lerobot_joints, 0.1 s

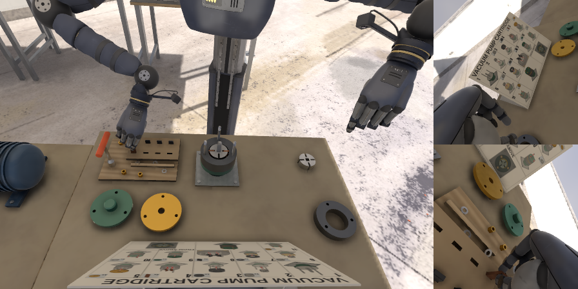R joints 58 49 -109 121 0 -76 80, 428 -202 896, 15 -31 -94, 97 25 7, 0, tips 15 38 124, 16 54 125, 6 44 70, -9 40 62, -21 40 56. L joints 120 98 -116 125 86 -58 3, 420 370 1150, 1 0 -100, -91 42 -1, 5, tips 15 -32 125, 15 -61 126, 7 -44 74, -10 -40 66, -21 -39 59. Torso joints 838. Base. Camera 864 145 1490, -65 -11 -75, -23 97 6
{"right_j1.pos": 58.0, "right_j2.pos": 48.6, "right_j3.pos": -109.3, "right_j4.pos": 120.8, "right_j5.pos": -0.1, "right_j6.pos": -76.4, "right_j7.pos": 79.6, "right_grip.pos": 0, "right_thumb_x.pos": 14.7, "right_thumb_y.pos": 37.9, "right_thumb_z.pos": 124.1, "right_index_x.pos": 16.5, "right_index_y.pos": 53.7, "right_index_z.pos": 125.4, "right_middle_x.pos": 5.9, "right_middle_y.pos": 43.5, "right_middle_z.pos": 70.4, "right_ring_x.pos": -9.5, "right_ring_y.pos": 40.0, "right_ring_z.pos": 62.4, "right_little_x.pos": -21.0, "right_little_y.pos": 39.5, "right_little_z.pos": 56.4, "left_j1.pos": 119.5, "left_j2.pos": 98.3, "left_j3.pos": -115.5, "left_j4.pos": 125.4, "left_j5.pos": 86.5, "left_j6.pos": -58.2, "left_j7.pos": 3.4, "left_grip.pos": 5, "left_thumb_x.pos": 14.7, "left_thumb_y.pos": -32.2, "left_thumb_z.pos": 124.5, "left_index_x.pos": 15.4, "left_index_y.pos": -61.1, "left_index_z.pos": 125.7, "left_middle_x.pos": 6.5, "left_middle_y.pos": -43.6, "left_middle_z.pos": 74.1, "left_ring_x.pos": -9.9, "left_ring_y.pos": -40.2, "left_ring_z.pos": 66.1, "left_little_x.pos": -21.3, "left_little_y.pos": -39.5, "left_little_z.pos": 59.1, "t1.pos": 837.5, "forward.pos": 0.0, "left.pos": 0.0, "turn_left.pos": 0.0}

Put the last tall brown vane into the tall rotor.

{"right_j1.pos": 60.2, "right_j2.pos": 51.2, "right_j3.pos": -109.1, "right_j4.pos": 124.7, "right_j5.pos": 0.6, "right_j6.pos": -75.2, "right_j7.pos": 75.9, "right_grip.pos": 0, "right_thumb_x.pos": 15.6, "right_thumb_y.pos": 43.7, "right_thumb_z.pos": 122.0, "right_index_x.pos": 17.4, "right_index_y.pos": 47.6, "right_index_z.pos": 123.3, "right_middle_x.pos": 5.9, "right_middle_y.pos": 43.5, "right_middle_z.pos": 68.2, "right_ring_x.pos": -9.5, "right_ring_y.pos": 40.1, "right_ring_z.pos": 60.9, "right_little_x.pos": -20.4, "right_little_y.pos": 40.5, "right_little_z.pos": 55.1, "left_j1.pos": 119.5, "left_j2.pos": 98.3, "left_j3.pos": -115.5, "left_j4.pos": 125.4, "left_j5.pos": 86.4, "left_j6.pos": -58.2, "left_j7.pos": 3.5, "left_grip.pos": 5, "left_thumb_x.pos": 14.8, "left_thumb_y.pos": -31.6, "left_thumb_z.pos": 123.9, "left_index_x.pos": 14.9, "left_index_y.pos": -61.3, "left_index_z.pos": 124.9, "left_middle_x.pos": 6.5, "left_middle_y.pos": -43.6, "left_middle_z.pos": 74.3, "left_ring_x.pos": -9.9, "left_ring_y.pos": -40.4, "left_ring_z.pos": 66.1, "left_little_x.pos": -21.1, "left_little_y.pos": -39.4, "left_little_z.pos": 59.1, "t1.pos": 837.6, "forward.pos": 0.0, "left.pos": 0.0, "turn_left.pos": 0.0}
